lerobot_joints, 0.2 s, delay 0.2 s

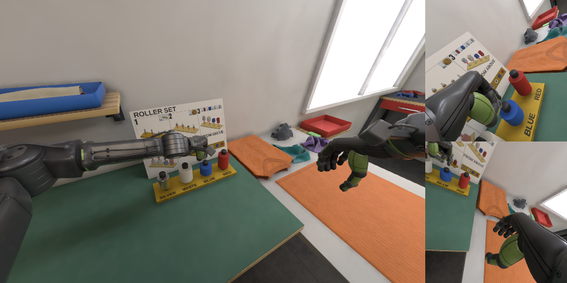R joints 88 76 -49 127 -93 96 -136, 379 -299 231, -1 0 -100, 100 9 -1, 49, tips 14 15 124, 21 79 125, 4 79 125, -13 80 122, -28 81 110. L joints 99 31 -101 98 46 -48 72, 603 33 120, 29 -17 -94, -90 28 -33, 0, tips 24 -44 81, 16 -53 126, 6 -43 74, -10 -40 66, -22 -39 60. Torso joints 352. Base. Head 0 32. Camera 111 0 495, 85 0 -52, 0 -100 0
{"right_j1.pos": 87.9, "right_j2.pos": 76.3, "right_j3.pos": -48.8, "right_j4.pos": 127.4, "right_j5.pos": -92.7, "right_j6.pos": 95.6, "right_j7.pos": -136.1, "right_grip.pos": 51, "right_thumb_x.pos": 14.5, "right_thumb_y.pos": 14.7, "right_thumb_z.pos": 124.2, "right_index_x.pos": 21.4, "right_index_y.pos": 79.1, "right_index_z.pos": 125.3, "right_middle_x.pos": 3.6, "right_middle_y.pos": 79.0, "right_middle_z.pos": 125.2, "right_ring_x.pos": -12.8, "right_ring_y.pos": 79.7, "right_ring_z.pos": 121.7, "right_little_x.pos": -27.8, "right_little_y.pos": 81.3, "right_little_z.pos": 109.7, "left_j1.pos": 98.9, "left_j2.pos": 31.5, "left_j3.pos": -100.6, "left_j4.pos": 98.1, "left_j5.pos": 46.2, "left_j6.pos": -48.5, "left_j7.pos": 71.8, "left_grip.pos": 0, "left_thumb_x.pos": 24.2, "left_thumb_y.pos": -44.4, "left_thumb_z.pos": 80.8, "left_index_x.pos": 16.3, "left_index_y.pos": -53.0, "left_index_z.pos": 125.9, "left_middle_x.pos": 6.0, "left_middle_y.pos": -43.1, "left_middle_z.pos": 74.2, "left_ring_x.pos": -10.0, "left_ring_y.pos": -40.3, "left_ring_z.pos": 66.2, "left_little_x.pos": -22.3, "left_little_y.pos": -39.1, "left_little_z.pos": 60.0, "t1.pos": 352.2, "forward.pos": 0.0, "left.pos": 0.0, "turn_left.pos": 0.0, "pan.pos": 0.1, "tilt.pos": 31.5}

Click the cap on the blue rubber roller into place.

{"right_j1.pos": 87.9, "right_j2.pos": 76.3, "right_j3.pos": -48.8, "right_j4.pos": 127.4, "right_j5.pos": -92.7, "right_j6.pos": 95.6, "right_j7.pos": -136.1, "right_grip.pos": 52, "right_thumb_x.pos": 14.5, "right_thumb_y.pos": 14.5, "right_thumb_z.pos": 124.3, "right_index_x.pos": 21.3, "right_index_y.pos": 78.9, "right_index_z.pos": 125.3, "right_middle_x.pos": 3.6, "right_middle_y.pos": 78.6, "right_middle_z.pos": 125.2, "right_ring_x.pos": -12.7, "right_ring_y.pos": 79.5, "right_ring_z.pos": 121.8, "right_little_x.pos": -27.7, "right_little_y.pos": 81.1, "right_little_z.pos": 109.7, "left_j1.pos": 97.5, "left_j2.pos": 31.4, "left_j3.pos": -100.7, "left_j4.pos": 98.0, "left_j5.pos": 44.4, "left_j6.pos": -48.1, "left_j7.pos": 72.6, "left_grip.pos": 0, "left_thumb_x.pos": 22.2, "left_thumb_y.pos": -43.5, "left_thumb_z.pos": 79.8, "left_index_x.pos": 16.3, "left_index_y.pos": -49.0, "left_index_z.pos": 124.9, "left_middle_x.pos": 6.0, "left_middle_y.pos": -43.1, "left_middle_z.pos": 74.1, "left_ring_x.pos": -10.1, "left_ring_y.pos": -39.7, "left_ring_z.pos": 66.2, "left_little_x.pos": -22.3, "left_little_y.pos": -39.2, "left_little_z.pos": 60.0, "t1.pos": 352.2, "forward.pos": -0.1, "left.pos": 0.0, "turn_left.pos": 0.0, "pan.pos": 0.3, "tilt.pos": 31.6}
